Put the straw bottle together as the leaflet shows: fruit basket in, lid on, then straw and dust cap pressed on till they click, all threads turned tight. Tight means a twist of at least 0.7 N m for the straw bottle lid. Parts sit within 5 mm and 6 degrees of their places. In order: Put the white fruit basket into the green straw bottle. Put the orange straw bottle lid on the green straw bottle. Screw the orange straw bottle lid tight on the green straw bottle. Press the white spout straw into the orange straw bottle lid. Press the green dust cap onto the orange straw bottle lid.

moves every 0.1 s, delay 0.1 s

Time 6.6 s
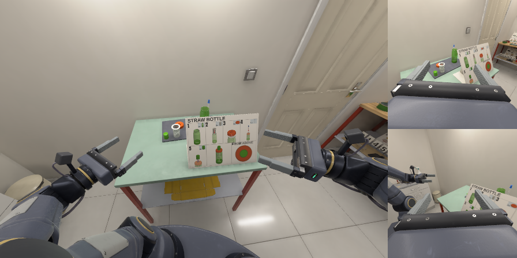C542 R549570313413507548548502588110e574536217 L441586326549509586586507450110e465534241

hold
B503498505
B512493519
B524487537
R502501503 B535482554
B541479564
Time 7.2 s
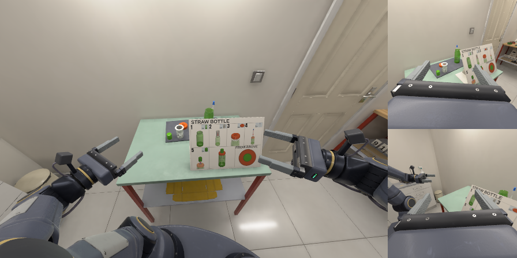C542 R549569313413507548549502587110e572536215 L442586326549509587586507450110e464534241

B543478567
B539480562
B533483552
B523488537
B512494519
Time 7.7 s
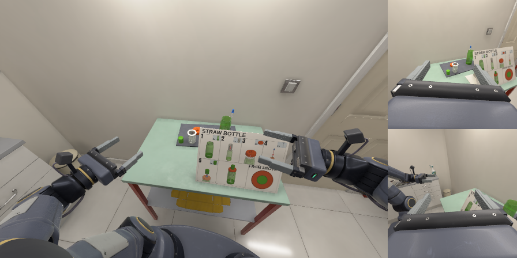C542 R549570313413507548548502588110e572536215 L441586326549510587586507450110e464534240

hold
B501500501
B501499502
B503498504
B504497506
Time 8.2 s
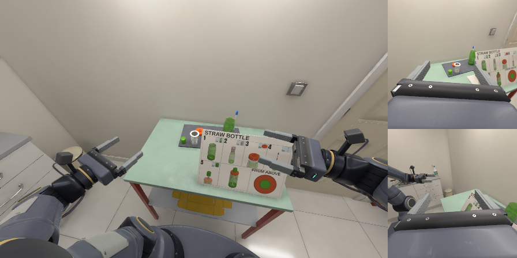C542 R549570313413507548548502588110e574536217 L442586326549509586586507450110e465534241

B505497507
B505497508
B505497509
B506497511
B507496512
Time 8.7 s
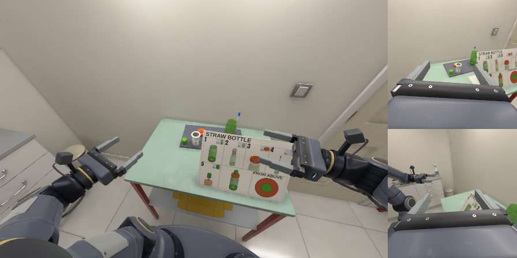C542 R549570313413507548548502588110e573536217 L442586326549509587586507450110e465534241

B508495513
B509495513
B509495514
B509495515
B509495515
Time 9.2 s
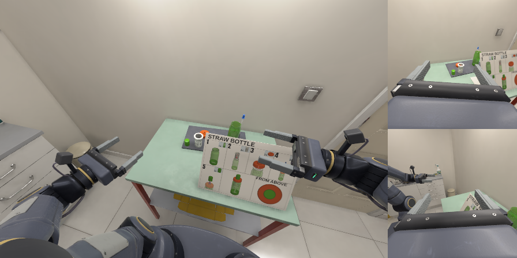C542 R549570313413507548548502588110e573536217 L442586326549510587586507450110e465534240

B510495516
B510494516
B510494516
B510494516
B510495516
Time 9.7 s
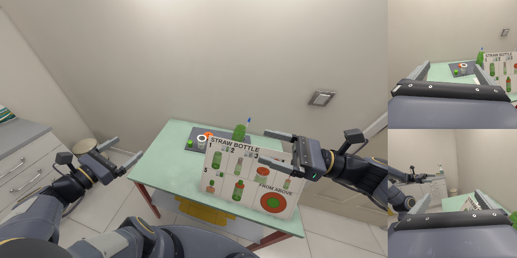C542 R549570313413507548548502588110e573536217 L442586326549510587586507450110e465534240

B510494516
B510495515
B509495515
B509495514
B508495514
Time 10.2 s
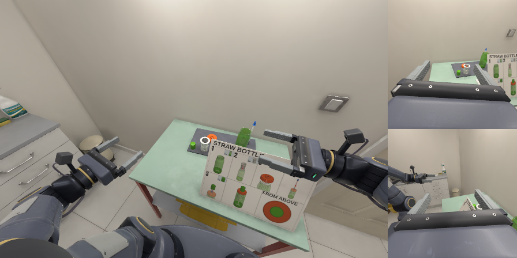C542 R549570313413507548548502588110e573536217 L442586326549510587586507450110e465534240

B508495513
B507496512
B507496510
B506497510
B506497509
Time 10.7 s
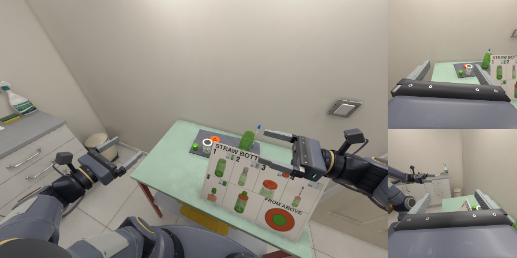C542 R549570313413507548548502588110e573536217 L442586326549509587586507450110e465534241

B505497508
B504498505
B503498504
B502499503
hold
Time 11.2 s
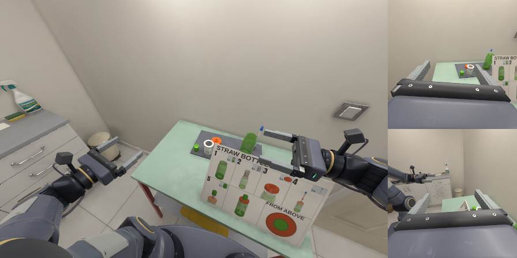C542 R549570313413507548548502588110e574536217 L442586326549509587586507450110e465534241

hold
hold
hold
hold
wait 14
L507504505499501502500
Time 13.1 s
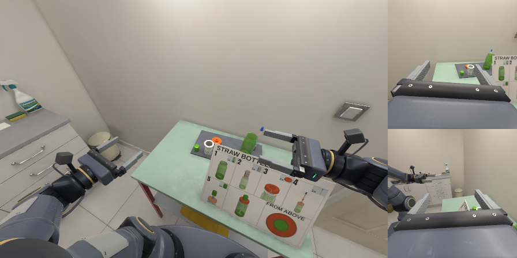C542 R549570313413507548548502588110e574536217 L442586326549509587586507450110e465534241

L515509511497503504494
L526515518495506507500
L532519523494508509491
L538522526492509511500
L538522527491510513496
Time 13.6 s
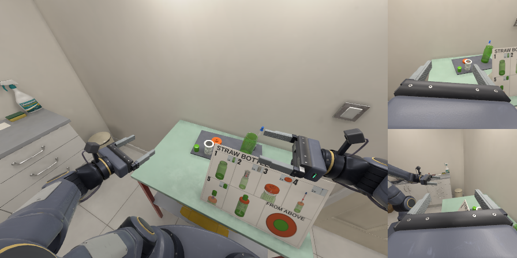C542 R549570313413507548548502587110e574536217 L453593335555521581580512442101e463534240

L537520525492511513500e482496511
L536520525492512512497e477495518
L535520524492512512500
L535520524491512512500
L535520523491513512500
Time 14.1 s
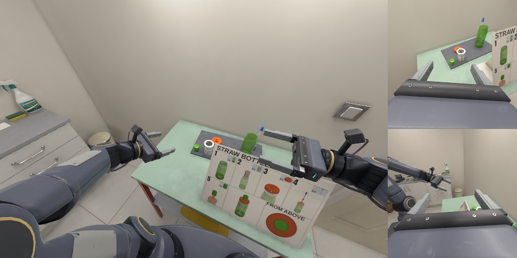C542 R549570313413507548548502587110e574536217 L472603348563545564563518425094e452532246

L533520522492513511494
L529518520493512509500
L525514518494510508500
L524512517495510507500e450522549
L526514519495511507500e460526557
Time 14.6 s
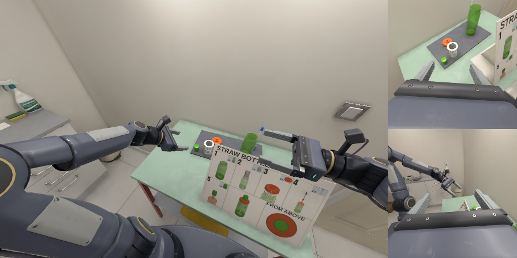C542 R549570313413507548548502587110e574536217 L487613358564563543543516411088e428536267

L529518520494511507500
L532522523493512508497
L535525524493513509500
L537529525493514509500
L537530524493513508500
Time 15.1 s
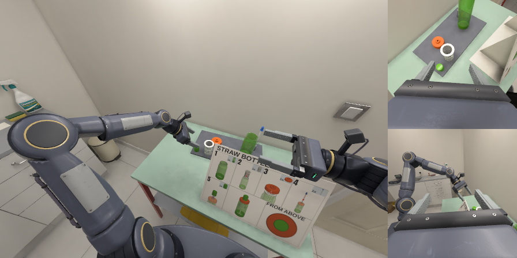C542 R549570313413507548548502587110e574536217 L504623369562576521521509403085e419548298

L533529522494511506500
L531528521495510504500
L525524517496507503500
L517517512498504502500
L509508506499502501500
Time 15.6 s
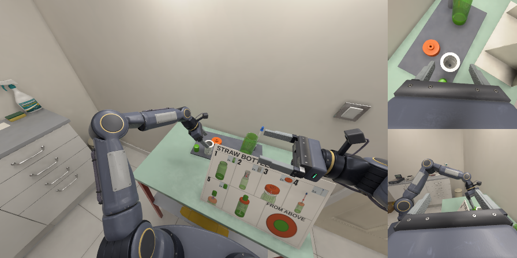C542 R549570313413507548548502587110e573536217 L519638380557582502503500400085e433564324

L503502502500501500500
hold
hold
hold
hold
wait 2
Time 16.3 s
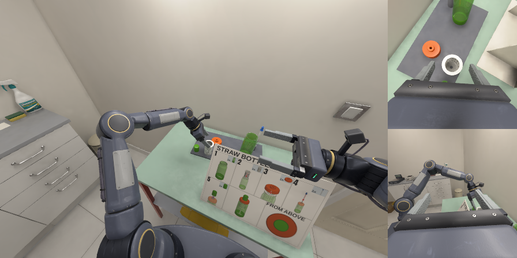C542 R549570313413507548548502588110e573536217 L521639381557582501501500400085e436566327

hold
L499499498
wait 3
L502504499
L505509499
L506512498
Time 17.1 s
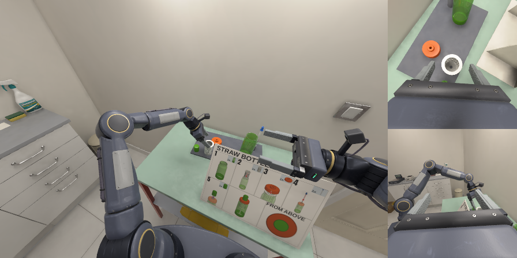C542 R549570313413507548548502588110e573536217 L521640381557582501502500400085e436566327

L506512499e502508507
L504510499
L503507500
L502504499
hold
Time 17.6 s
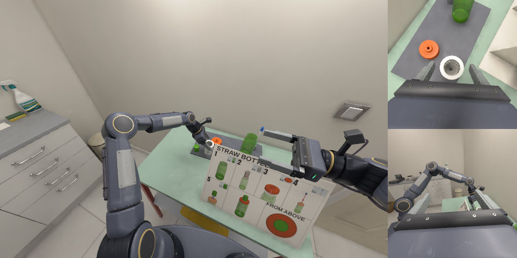C542 R549570313413507548548502588110e574536217 L523646381557582501502500400085e437569330

hold
L499499499500500500471
hold
hold
hold
hold
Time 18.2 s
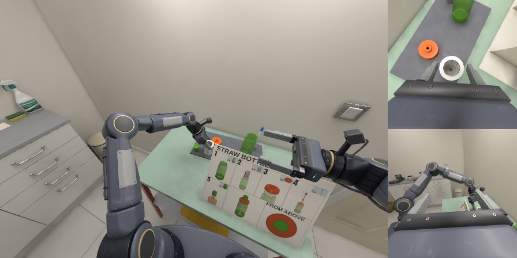C542 R549570313413507548548502588110e573536217 L524646381557582501501500400064e437570330

hold
L500499499500500500496
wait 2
L500490499
L501479499
L507467499500499500500
L514461498500498500500
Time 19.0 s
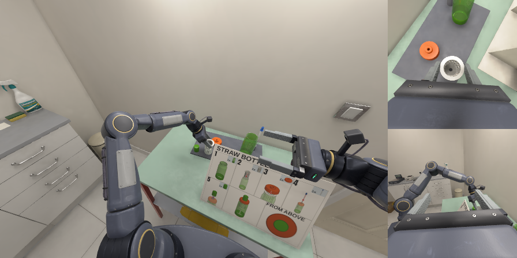C542 R549570313413507548548502588110e574536217 L524642381557582501502500400059e438568329

L522456498501497500500
L528455497501496500500e520487493
L533454497500494500500e524489494
L536456497500493500500
L538458497500493500500
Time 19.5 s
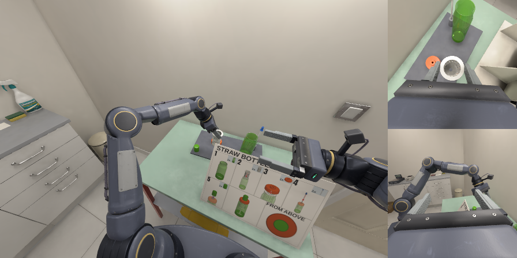C542 R549570313413507548548502587110e573536217 L536621380556583504508500400059e446560324

L539461496500493500500
L539463497500493500500
L537468497501494499500
L529476497501496499500
L520484498
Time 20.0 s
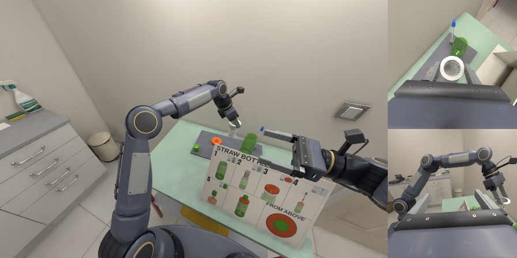C542 R549570313413507548548502587110e573536217 L555602379555583511520500402059e463557322

L509491499500499500500
hold
hold
hold
hold
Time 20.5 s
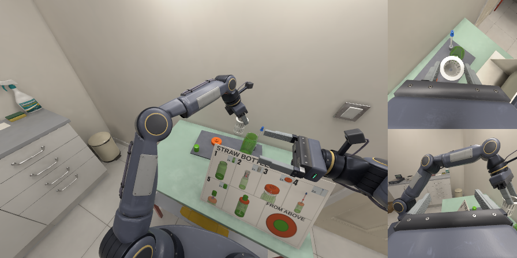C542 R549570313413507548548502588110e573536217 L561597379555583512522500402059e469558321

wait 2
L508499498
L518500497
L528501496
L533501496
L534501496
